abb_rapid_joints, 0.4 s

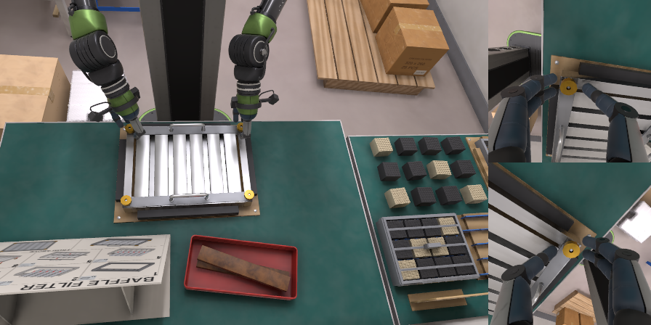R joints -12 -33 103 30 -37 132, 267 -149 55, 1 0 -100, -77 -64 0, 38, tips 0 -28 146, 12 27 147, -12 27 147. L joints -31 -34 104 -34 -41 -125, 263 160 55, 0 1 -100, 100 7 0, 38, tips 0 28 145, 12 -27 147, -12 -28 146. Torso joints 829. Base. Camera 787 3 877, -44 16 -88, 9 99 14
T_ROB_R: MoveAbsJ [-11.5,-33.2,103.2,30.4,-37.2,132.3], vmax, fine, tool0;
T_ROB_R: g_MoveTo 37.8;
T_ROB_R: Set_thumb [0.0,-27.6,145.5];
T_ROB_R: Set_index [11.5,27.4,146.6];
T_ROB_R: Set_middle [-11.5,27.0,146.9];
T_ROB_L: MoveAbsJ [-30.6,-33.7,103.5,-34.2,-40.7,-125.1], vmax, fine, tool0;
T_ROB_L: g_MoveTo 38.1;
T_ROB_L: Set_thumb [0.0,28.0,145.4];
T_ROB_L: Set_index [11.5,-26.9,146.9];
T_ROB_L: Set_middle [-11.5,-27.6,146.3];
Set_torso [828.9];
Set_base [0.0,0.0,0.0];

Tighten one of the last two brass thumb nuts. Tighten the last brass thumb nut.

T_ROB_R: MoveAbsJ [-3.8,-31.0,102.8,41.3,-55.6,102.8], vmax, fine, tool0;
T_ROB_R: g_MoveTo 38.0;
T_ROB_R: Set_thumb [0.0,-27.4,145.1];
T_ROB_R: Set_index [11.5,27.2,146.6];
T_ROB_R: Set_middle [-11.5,27.6,146.8];
T_ROB_L: MoveAbsJ [-37.5,-31.1,103.0,-41.8,-59.5,-98.7], vmax, fine, tool0;
T_ROB_L: Set_thumb [0.0,28.1,145.4];
T_ROB_L: Set_index [11.5,-27.1,146.9];
T_ROB_L: Set_middle [-11.5,-27.1,146.3];
Set_base [-0.1,0.1,0.0];
